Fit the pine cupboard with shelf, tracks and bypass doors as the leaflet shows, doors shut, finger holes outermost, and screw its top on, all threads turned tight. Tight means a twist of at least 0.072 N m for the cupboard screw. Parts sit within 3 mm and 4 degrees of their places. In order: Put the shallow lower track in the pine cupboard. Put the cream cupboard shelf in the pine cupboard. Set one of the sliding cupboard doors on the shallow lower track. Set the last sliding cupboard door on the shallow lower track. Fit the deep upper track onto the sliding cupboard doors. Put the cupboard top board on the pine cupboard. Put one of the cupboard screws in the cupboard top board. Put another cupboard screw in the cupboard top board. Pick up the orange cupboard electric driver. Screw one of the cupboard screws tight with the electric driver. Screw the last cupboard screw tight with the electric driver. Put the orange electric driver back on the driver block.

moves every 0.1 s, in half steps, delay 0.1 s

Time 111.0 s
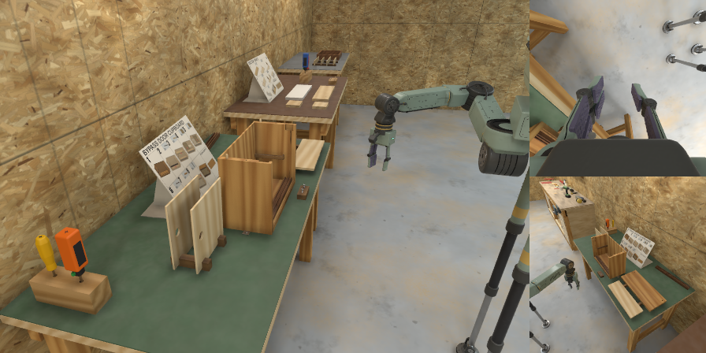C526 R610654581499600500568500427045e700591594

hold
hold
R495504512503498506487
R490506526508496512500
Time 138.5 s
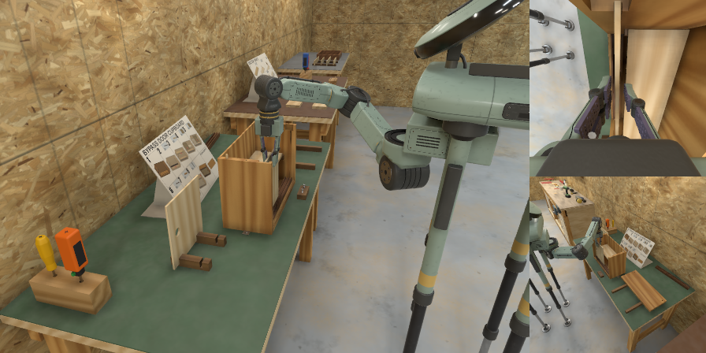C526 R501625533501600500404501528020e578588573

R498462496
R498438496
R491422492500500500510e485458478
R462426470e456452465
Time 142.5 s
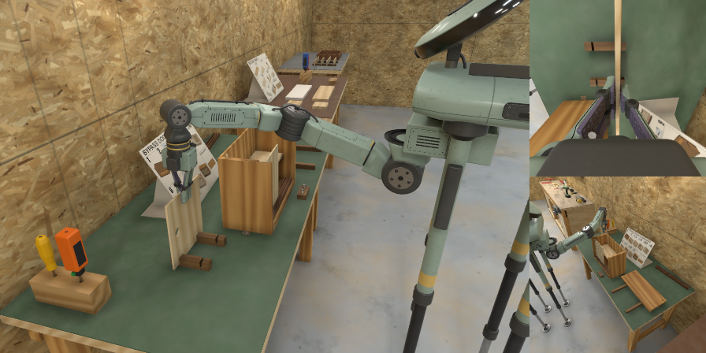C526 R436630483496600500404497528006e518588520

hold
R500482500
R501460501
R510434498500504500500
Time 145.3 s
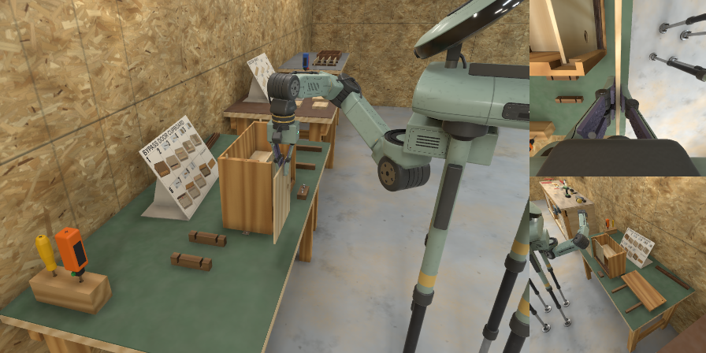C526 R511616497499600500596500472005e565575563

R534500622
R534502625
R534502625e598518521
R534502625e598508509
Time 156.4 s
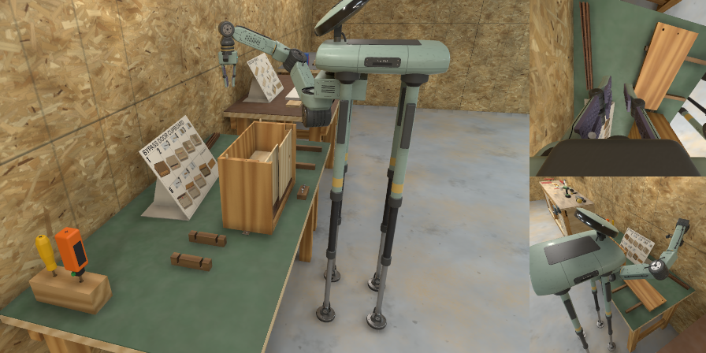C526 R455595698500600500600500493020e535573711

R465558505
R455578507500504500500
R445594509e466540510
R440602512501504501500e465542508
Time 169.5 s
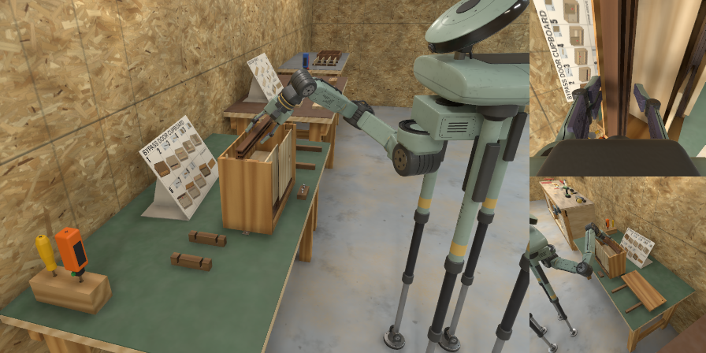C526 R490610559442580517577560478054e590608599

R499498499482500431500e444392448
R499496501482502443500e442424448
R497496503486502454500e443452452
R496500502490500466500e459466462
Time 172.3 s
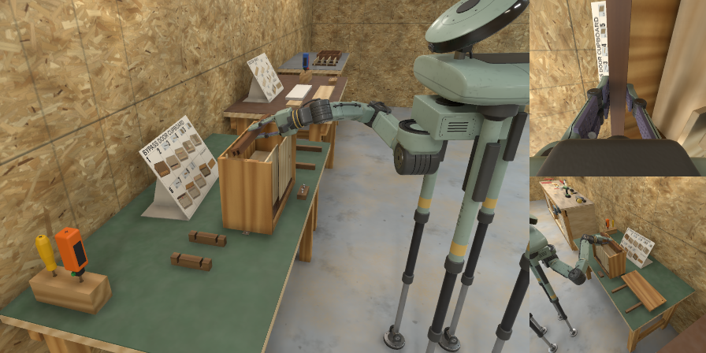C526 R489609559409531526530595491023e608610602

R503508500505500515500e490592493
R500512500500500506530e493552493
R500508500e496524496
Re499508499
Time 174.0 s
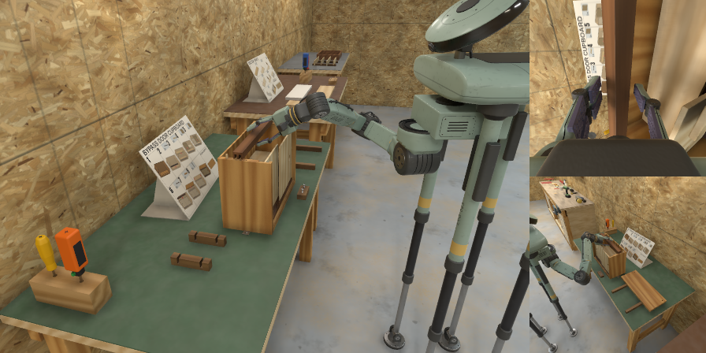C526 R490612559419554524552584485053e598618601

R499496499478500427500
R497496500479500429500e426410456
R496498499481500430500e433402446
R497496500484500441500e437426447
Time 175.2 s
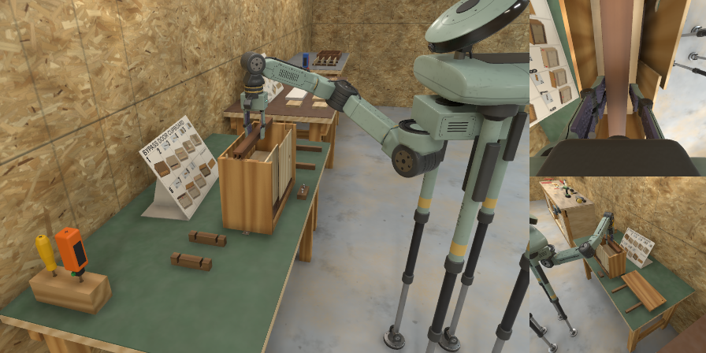C526 R488611559500600500596500472033e568585582

hold
hold
hold
hold
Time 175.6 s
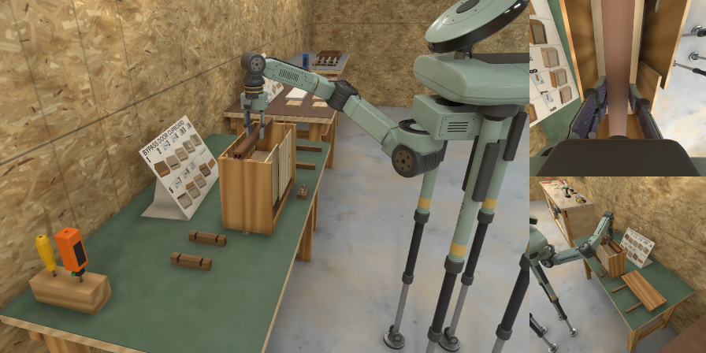C526 R488611559500600500596500472031e568585582

R503486500
R508474500
R529476492502498507500
R550490487505500513500e558494532
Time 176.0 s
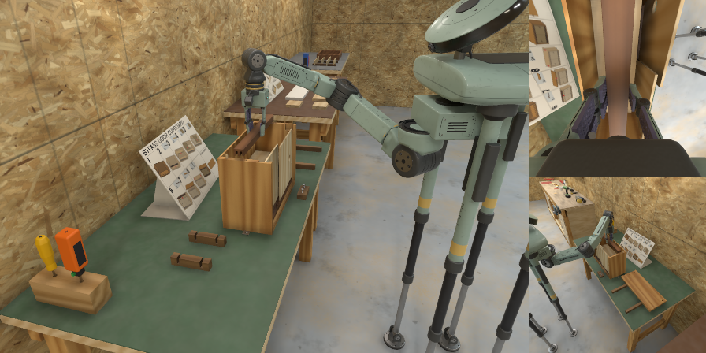C526 R490607559499600500596501472031e568583582

R563496485506500514500e572496537
R567498484506500514500
R556500487503500511500
R542504490502500507500
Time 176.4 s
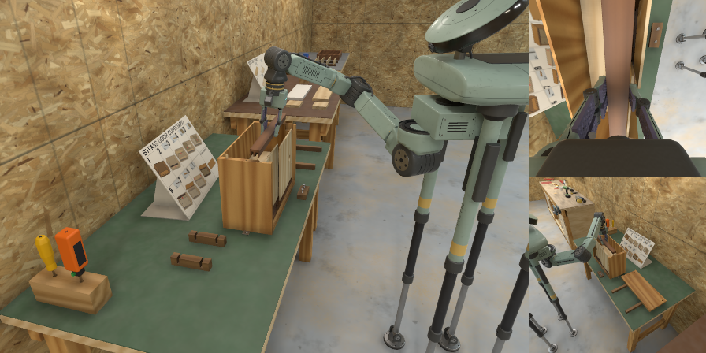C526 R503607555487599506595514473031e582583589

R529506492
R520506494500500500500
R511504497
R504502498
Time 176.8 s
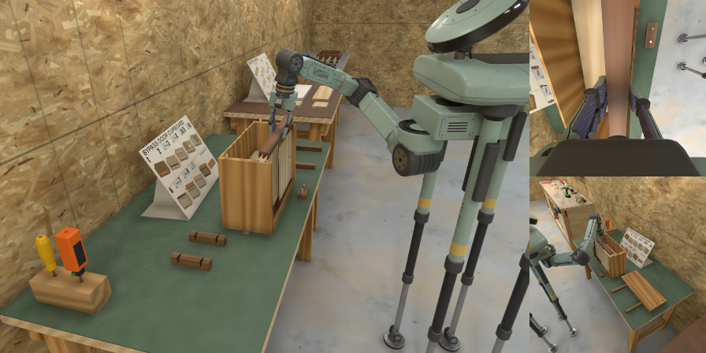C526 R509608554485599506595516473031e589584592

hold
hold
hold
R500504500
R499508499
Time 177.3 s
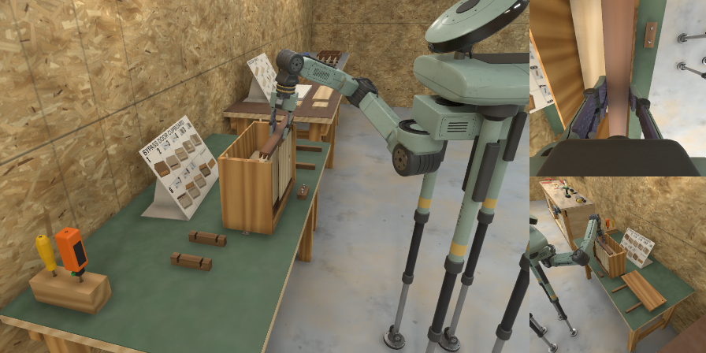C526 R509608554485599506595516473031e589585593

R497508497
R498506496
R498506496
R500506497497500500500
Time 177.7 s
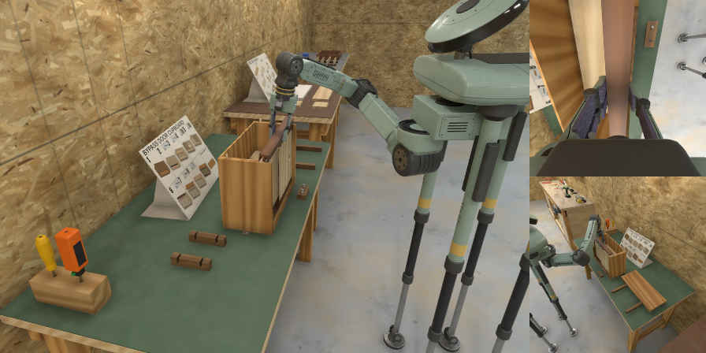C526 R509610553485599506595516473031e588585593

R503504497
R504502498497500500500
R503502500497500492500e496492496
R500504500494500483500e490478488
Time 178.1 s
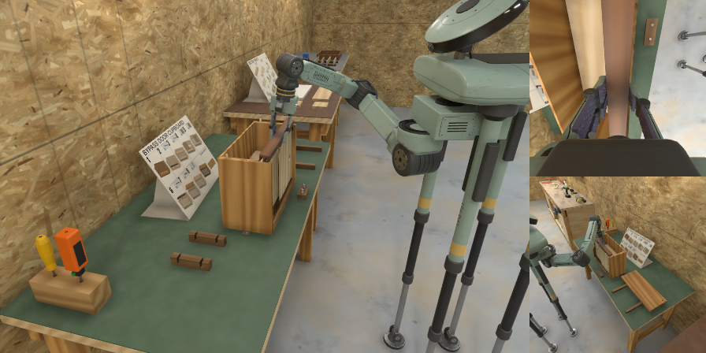C526 R509611553486599504595515472031e589586593

R497506500495500482500e487474485
R497506500497500486500e488480486
R499508501498500490500
R499510501500500494500
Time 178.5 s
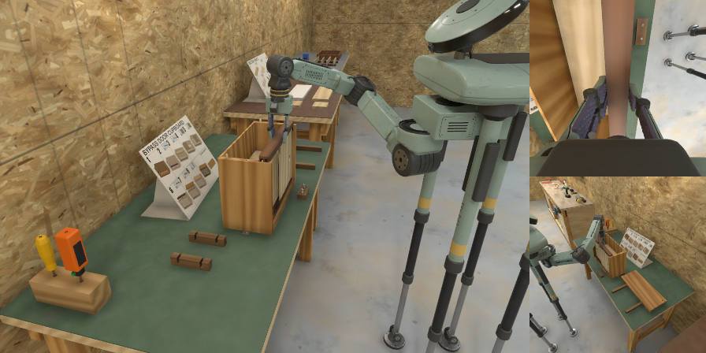C526 R509613553498600500596502472031e586582591

R499510501500500497500
R500510500
R500510500
R500510500
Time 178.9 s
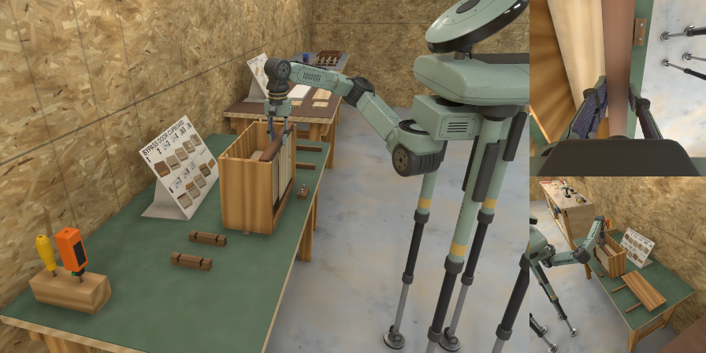C526 R508615553500600500596500472031e585583590

R500510500
R500508500
R500504500
hold
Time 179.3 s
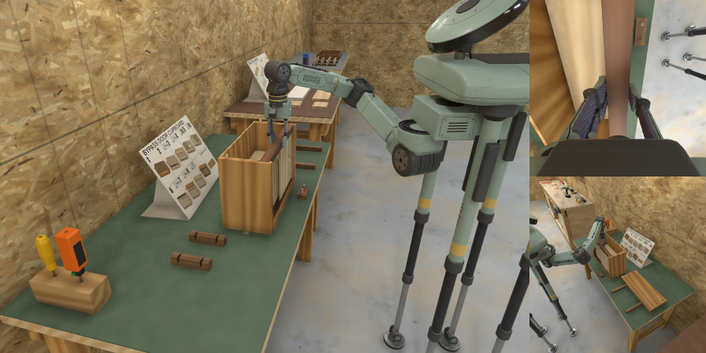C526 R508617553500600500596500472031e585584591

hold
R500502500500500500515
R500502500500500500513
hold
hold
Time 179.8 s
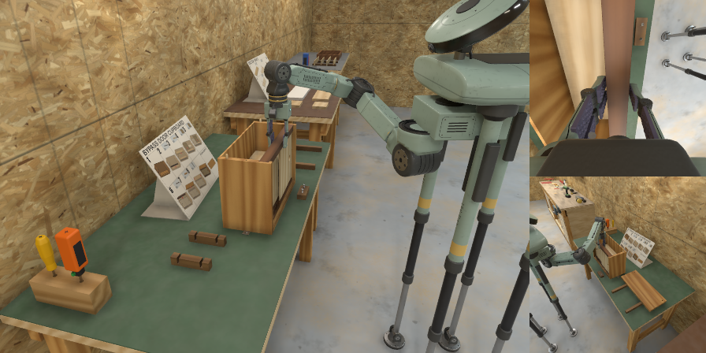C526 R508617553500600500596500472040e585584591

hold
hold
R500494500
R500480500
R500464500
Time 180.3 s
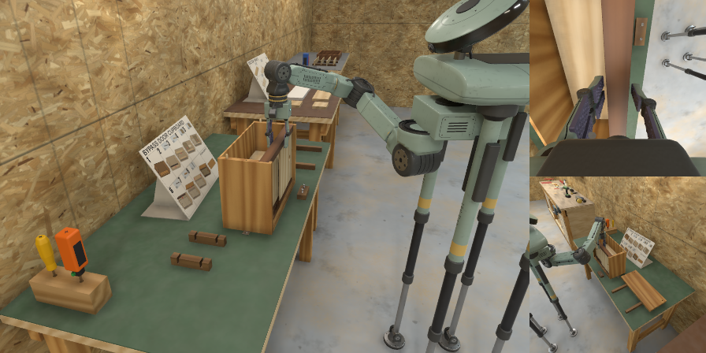C526 R508617553500600500596500472045e585584591

R500452500e498472487
R500452500e500472486
R500462500e498480490
R500478500
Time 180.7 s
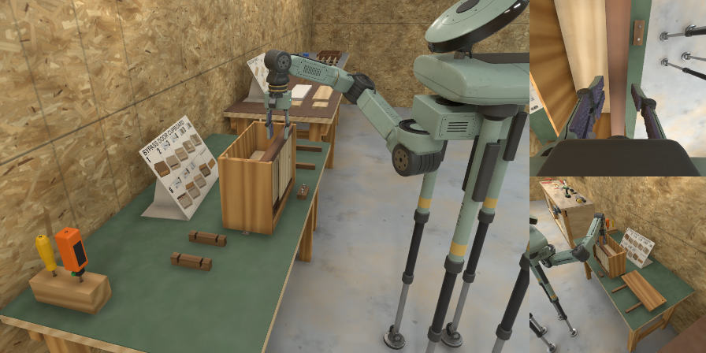C526 R509608553500600500596500472044e585579589

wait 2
R500500500
hold
B498499498
B492493492
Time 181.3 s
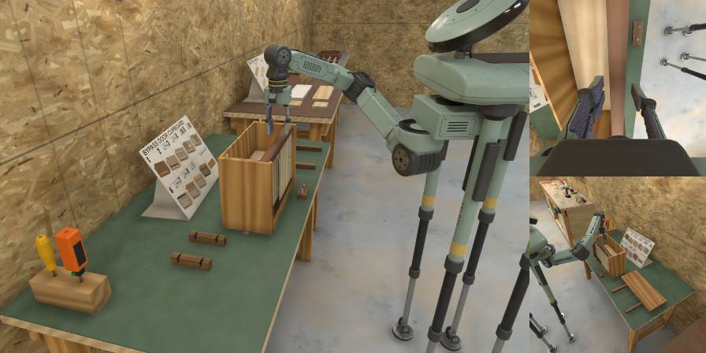C526 R509605553500600500596500472044e584578588

B484485483
B476478474
B468472466
B463467461
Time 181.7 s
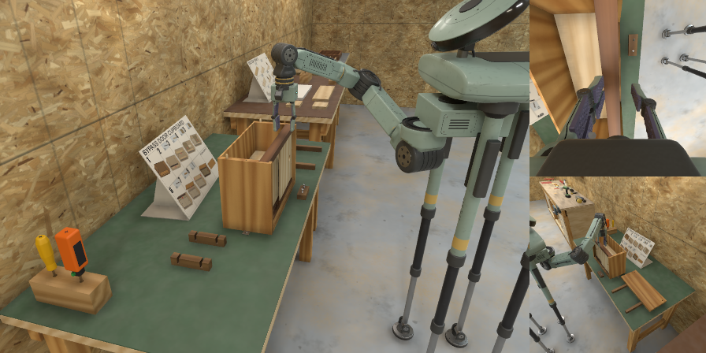C526 R517605566500600501595500468044e594578597

B460464458
B459463456
B458464456
B460465458
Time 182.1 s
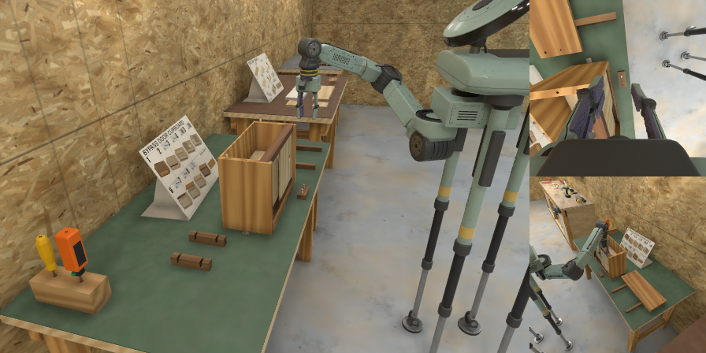C526 R539605595500600500591500458044e623578620

B464469462
B471474468
B478480477
B486487485
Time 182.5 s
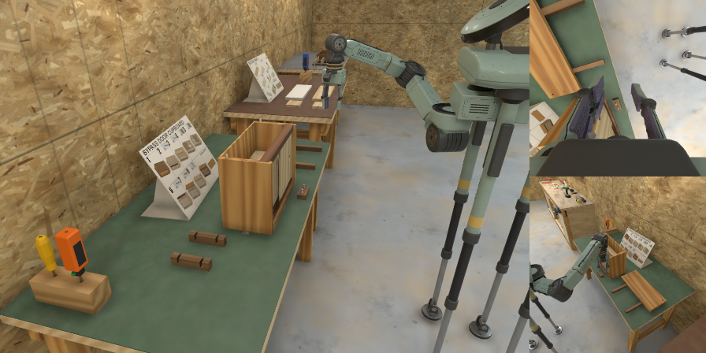C526 R570605627500600500584500446044e652578639

B494494493
hold
hold
hold
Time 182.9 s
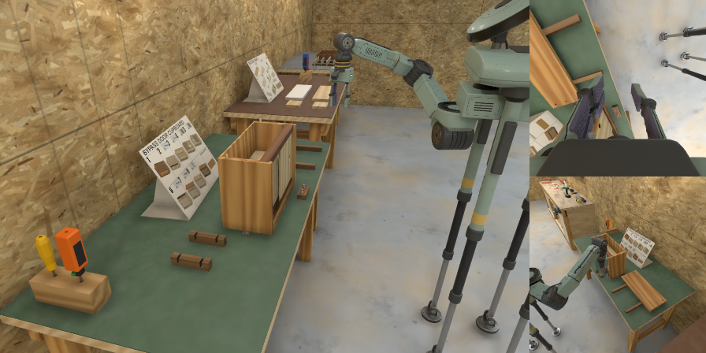C526 R577605633500600500583500444044e660578643

hold
hold
hold
R492508506503498506491
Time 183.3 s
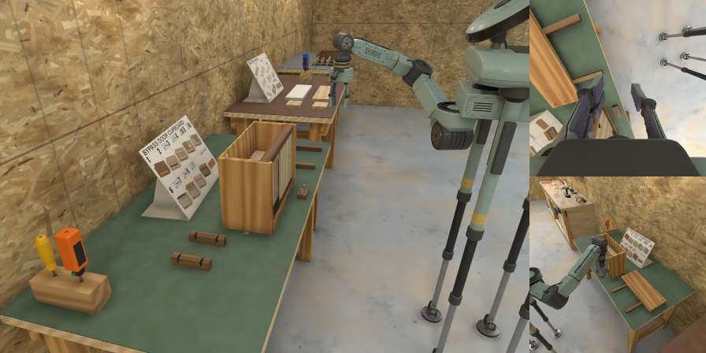C526 R577605633500600500583500444044e659578642

R485518513508498515500
R474532522511496527500
R463542531515492536500
R452556543521490547500
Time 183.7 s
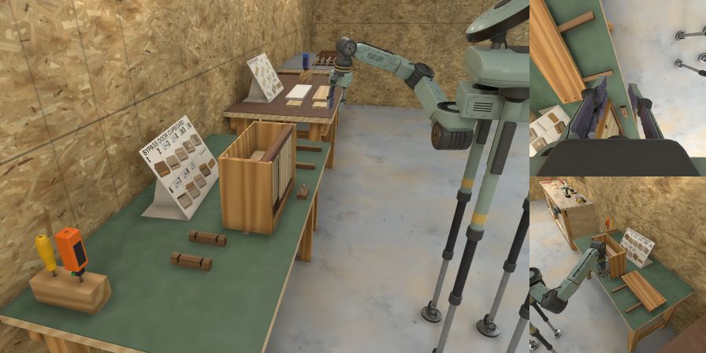C526 R572610636486599506583515446036e663581644

R442566550528490558500e569580523
R435574555531488564500
R431578559534486570500
R428580559534484572500
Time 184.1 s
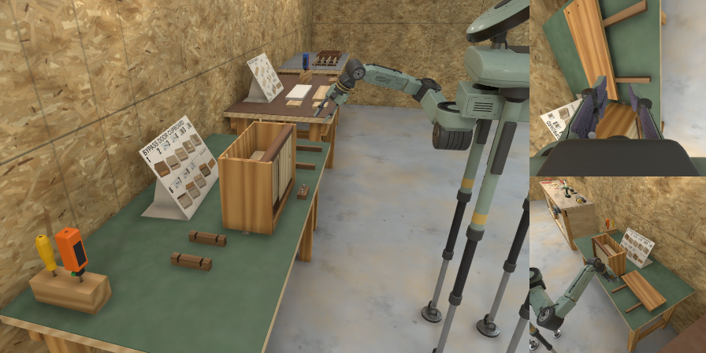C526 R559625647446581523571558461035e676599649

R428580559534484575500e558686488
R431580556532486574500e537702466
R439582547531486567500e514704444
R454598534524490550500e500680432
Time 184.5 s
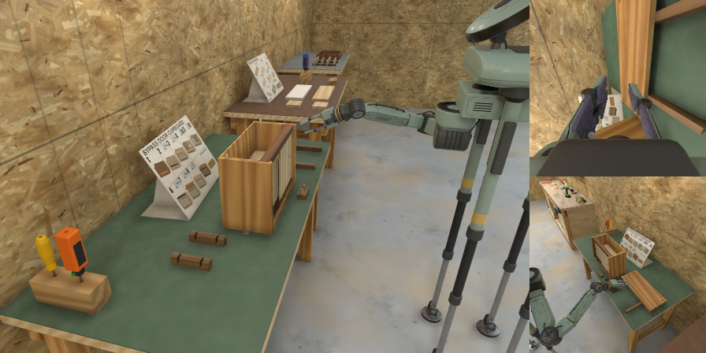C526 R544641660411536529533593485035e686636647

R471612522518494533500e493642431
R485606510511498518500e495598444
R496596504e497566456
R499574501500500503500
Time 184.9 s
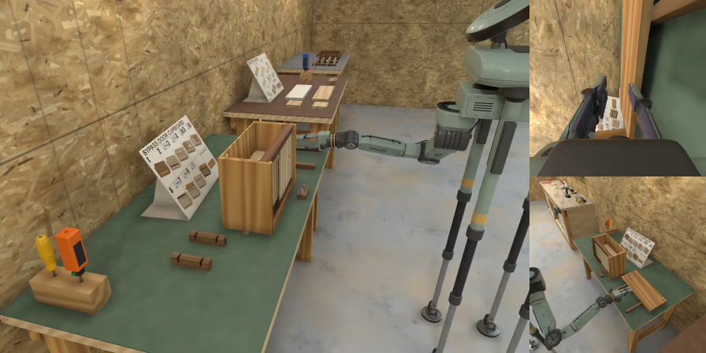C526 R539663664405513528512599497036e685666634

R500546500
R500524500
hold
hold
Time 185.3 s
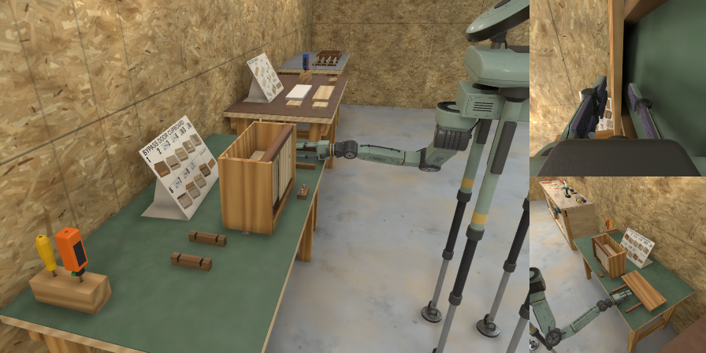C526 R538672664405511528511599497035e685673629

R485502505
R466502510
R452502513
R447502516
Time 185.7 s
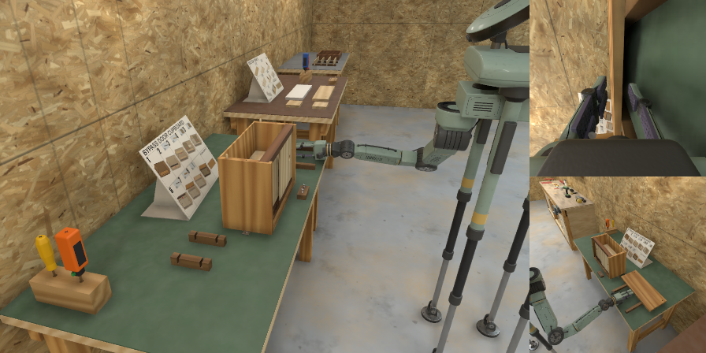C526 R535672666405512527511599497035e682673630

R445502515
R447502513
R459496511
R472488509
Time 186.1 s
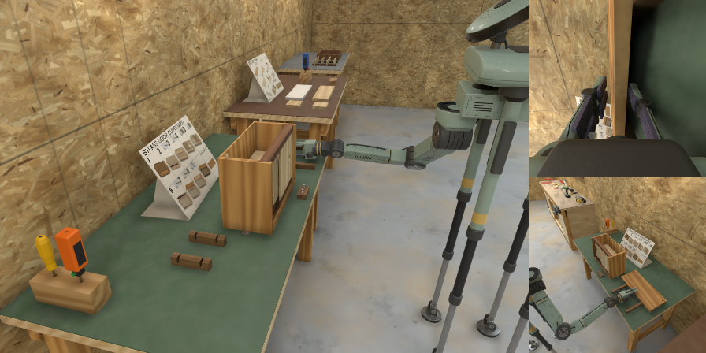C526 R523673669405512527512599497036e670672633

R487482505e488484513
R496480502e499484513
R500484500500500500500e499490507
Re499496501
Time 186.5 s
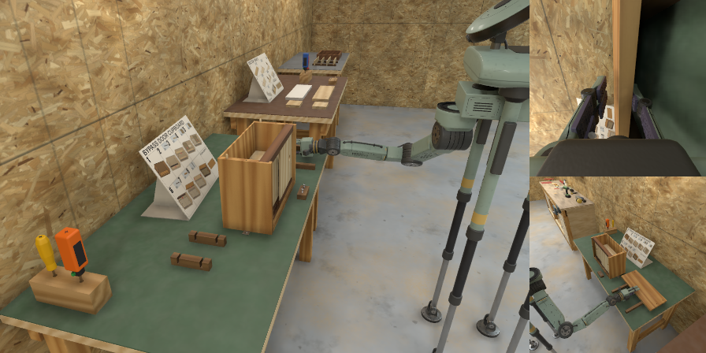C526 R519670670405512528512599497036e666669635

R501496499
R501498499500500500464
hold
R500498500
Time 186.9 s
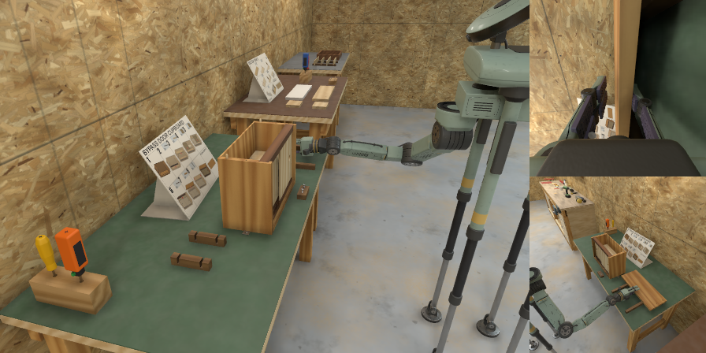C526 R519669670405512528512599497036e666668635

hold
hold
hold
hold
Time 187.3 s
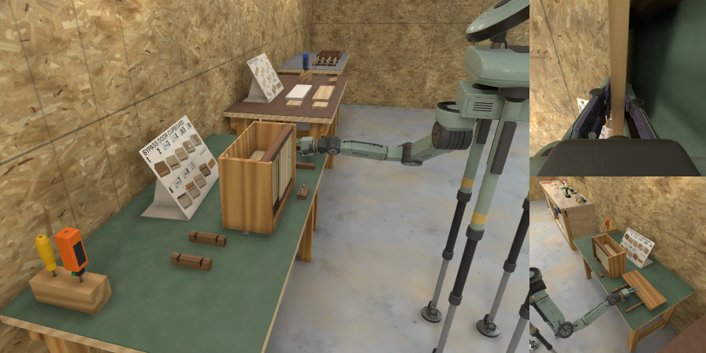C526 R519669670405512528512599497018e666668635

hold
hold
hold
R507482498
R514460497
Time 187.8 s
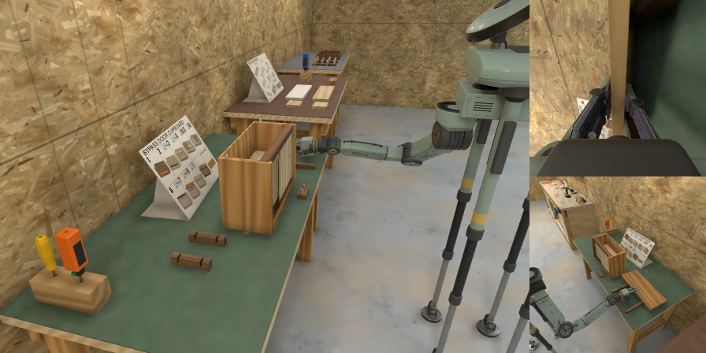C526 R519669670405513528512599497018e666668635

R520428494
R524404489
R524384486e519452526
R519374485e515442531
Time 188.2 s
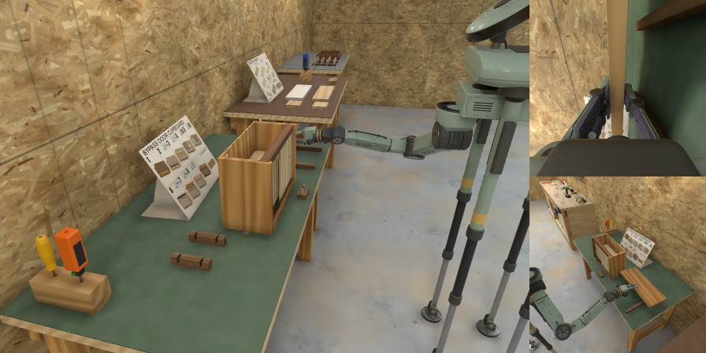C526 R524654668405515528514599496018e670662639

R519374485e509440528
R518376484e509438525
R518374484e506434522
R518372484e504432520
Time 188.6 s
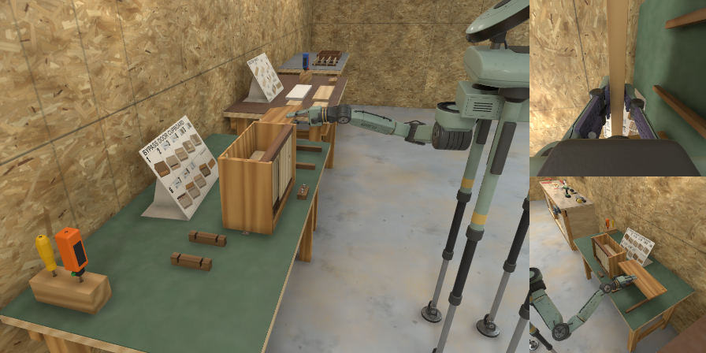C526 R528627665405514528514599496018e673647646

R516376474e499436516
R511390459e492446512
R497420427e472472507
R485454399503500506500e452500502
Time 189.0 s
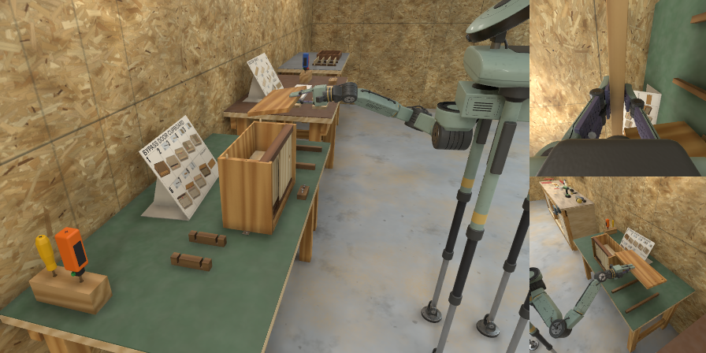C526 R531603657405514528514599496018e672631650

R475484381e443520499
R475498378502496507500e435518494
R475506381e432520491
R473506376e419514487
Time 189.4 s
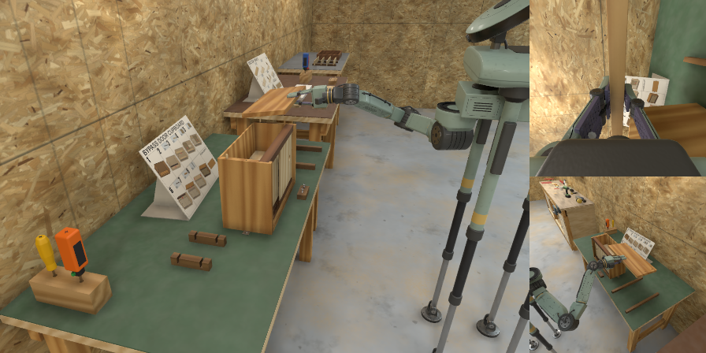C526 R526600632405512529512599497018e660631650

R473506376502498504500
R473504379e398534468
R475504381502496507500e398544457
R475504381e399538450
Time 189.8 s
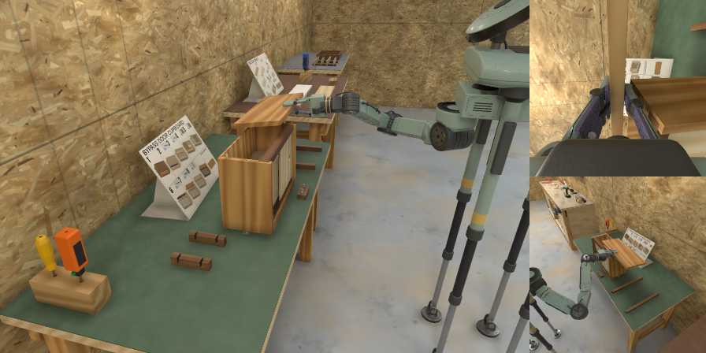C526 R520602606405512529511599497018e639634646

R475504378e396534439
R475504381502498504500e398534427
R475504381e408520428
R476504379e412522418
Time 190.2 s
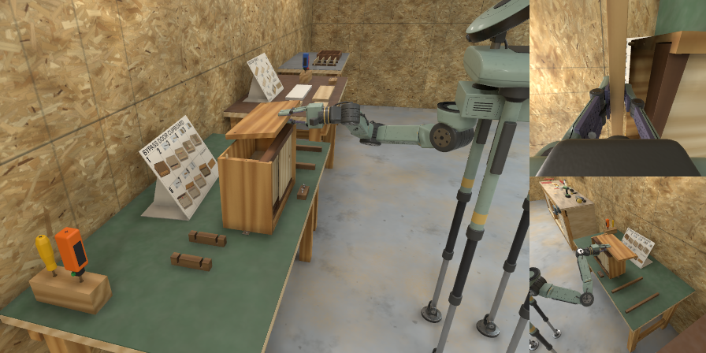C526 R515603579405510529510599497018e616641632

R478502392502496507500
R481504403
R488500431
R493498455
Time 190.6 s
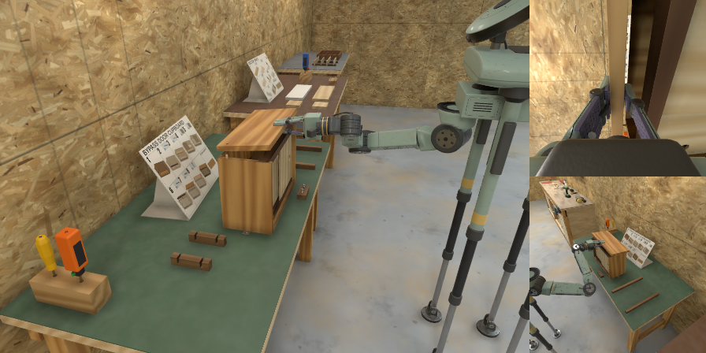C526 R510605557404508528508600498018e599644615

R496496480e491506483
R500496494e500510494
hold
R501496501502500504500
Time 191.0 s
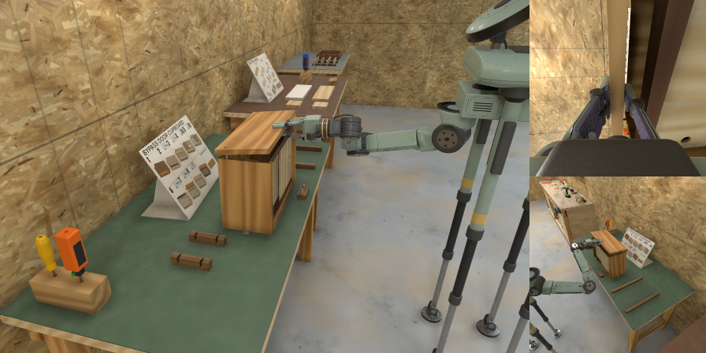C526 R509605553404508527508600498018e595644610

R501498501
R503504500502502507500e504516496
R506510500502502510500
R504512498e508532491
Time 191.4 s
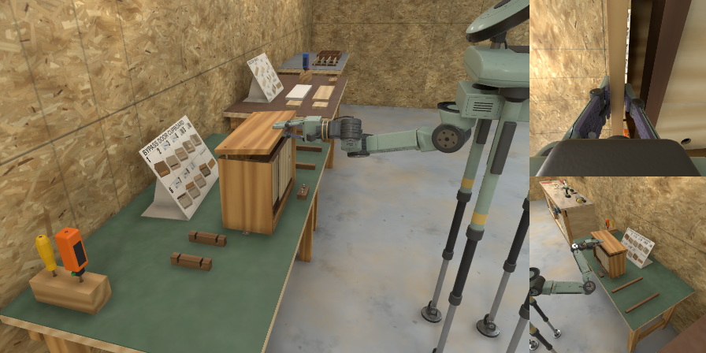C526 R509606553404506528506600498018e596646610

R503510500502500504500e507532487
R501510499
R501508499
hold
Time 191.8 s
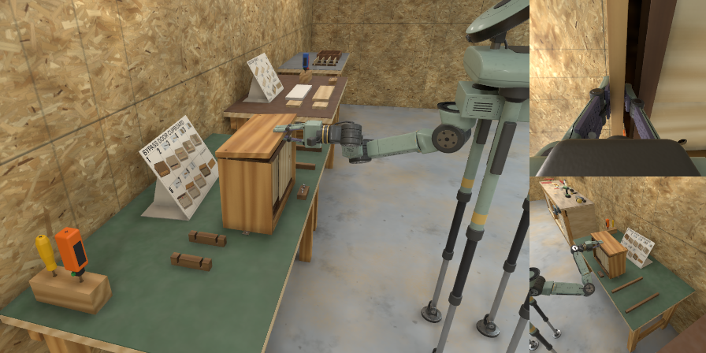C526 R510609553404505528505600499018e597652608

R501498501
hold
hold
R500494500500500500514
R500490500
